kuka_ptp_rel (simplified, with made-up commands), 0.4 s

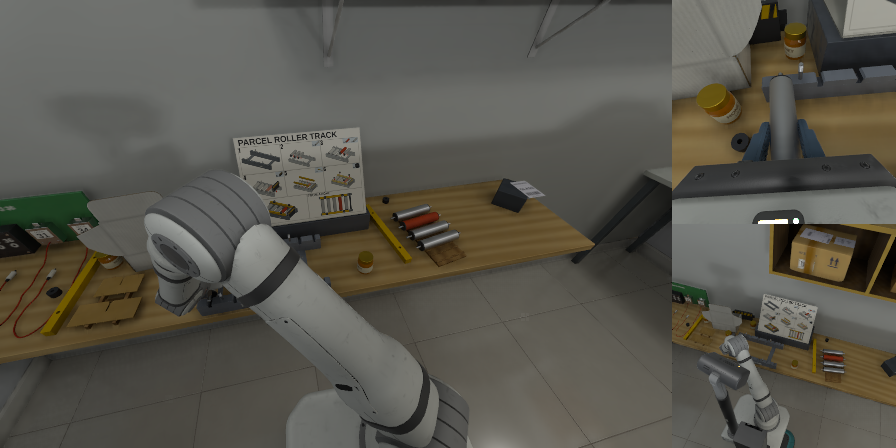R joints -55 40 108 -95 37 -43, 523 432 64, 76 4 -65, 6 -100 0, 36. Torso joints 515. Base. Head -9 43. Camera 6 137 692, 73 -12 -68, -16 -99 0

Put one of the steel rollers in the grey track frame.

PTP_REL {A1 0.03, A2 1.85, A3 -0.23, A4 -2.18, A5 0.17, A6 2.69}
GRIP(0.0)
